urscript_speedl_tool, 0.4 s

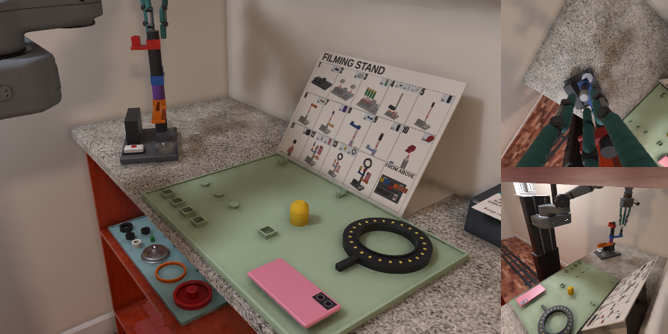R -266 207 1304, 0 100 -1, 92 0 40, 31. Camera 1386, 0 43 90, 100 1 0

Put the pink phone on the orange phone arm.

speedl(in_tool([-0.127, 0.007, -0.135, -0.01, 0.02, -0.07]), a=5)
rq_move(98)
